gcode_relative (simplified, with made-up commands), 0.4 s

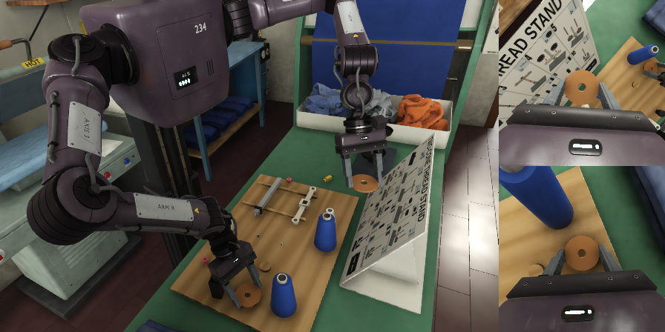R 365 -157 31, 43 -6 -90, -12 -99 1, 65. L 513 153 253, 32 -28 -91, -67 -74 0, 64. Base. Camera 726 -484 756, -56 60 -57, 77 63 -9

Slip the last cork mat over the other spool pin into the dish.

T1 G91 G1 X-0.1 Y-0.2 Z2.0 A0.1 B-0.3 C0.0 S54.0
T2 G91 G1 X3.9 Y4.3 Z6.3 A0.0 B0.0 C0.0 S53.8
